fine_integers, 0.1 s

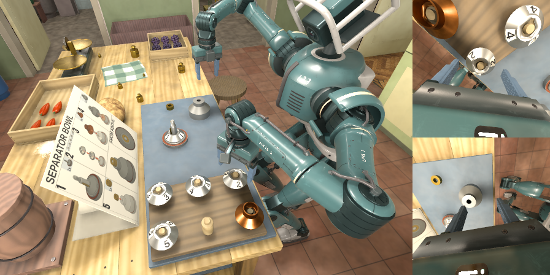R 400 -201 188, 1 0 -100, -97 -25 -1, 68. L 366 246 111, 1 1 -100, 68 -74 -1, 96. Base. Camera 486 682 676, -6 -72 -69, -99 11 -3
39983,-20129,18824,-24738,19261,-63,6755,36620,24586,11110,-29163,-11396,-153,9575,0,0,0

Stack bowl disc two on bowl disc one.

39984,-20124,18825,-24739,19261,-63,6755,36497,24443,9299,-29164,-11409,-156,9575,-3,-4,1
